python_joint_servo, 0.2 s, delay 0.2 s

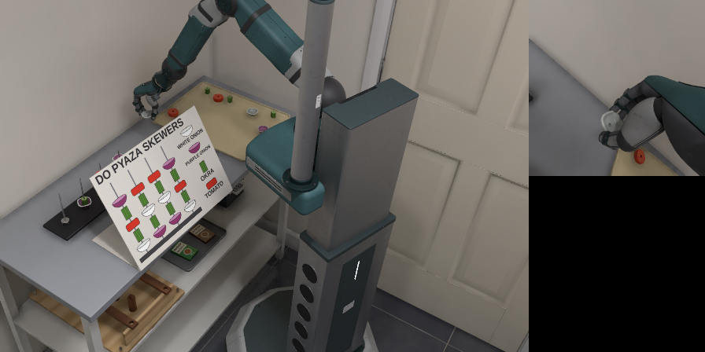R joints -19 49 100 -7 0, 632 208 150, 0 0 -100, 95 32 0, 32, tips 16 22 124, 21 69 126, 4 68 125. Torso joints 767. Base. Camera -851 987 1345, 56 -50 -66, -63 -78 5
arm.servo_j([-0.323, 0.859, 1.747, -0.114, -0.006])
arm.gripper.move(0.032)
arm.move_thumb(0.016, 0.022, 0.124)
arm.move_index(0.021, 0.069, 0.126)
arm.move_middle(0.004, 0.068, 0.125)
torso.move(0.767)
base.move(0.000, 0.000, 0.000)

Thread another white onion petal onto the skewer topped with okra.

arm.servo_j([-0.500, 0.832, 1.752, -0.090, -0.002])
arm.gripper.move(0.017)
arm.move_thumb(0.015, 0.031, 0.122)
arm.move_index(0.021, 0.062, 0.124)
arm.move_middle(0.004, 0.065, 0.124)
